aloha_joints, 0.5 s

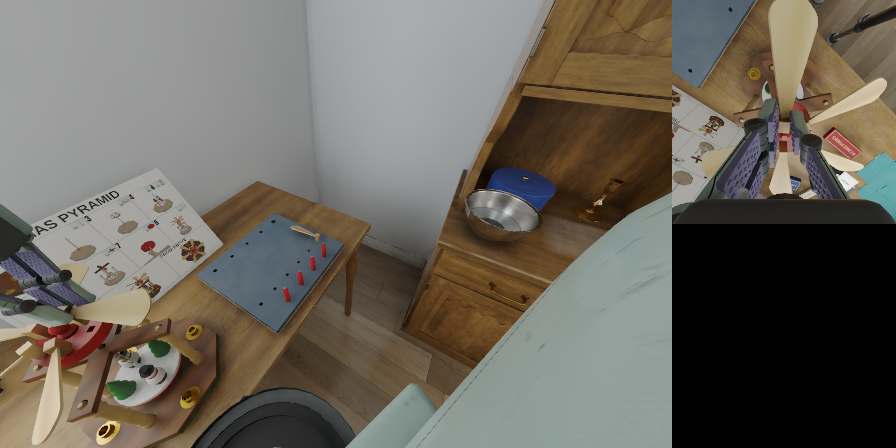R joints -90 111 57 110 53 111 -99, 539 166 324, -4 -5 -100, -90 43 1, 12. Torso joints 602. Base. Head -35 43. Camera 224 -47 597, 60 -42 -68, -57 -82 0
[-1.577, 1.930, 1.000, 1.928, 0.928, 1.933, -1.720, 0.10, 0.602, 0.000, 0.000, 0.000, -0.605, 0.750]

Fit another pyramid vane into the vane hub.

[-1.596, 1.942, 1.014, 1.934, 0.925, 1.914, -1.714, 0.07, 0.602, 0.000, 0.000, 0.000, -0.605, 0.751]
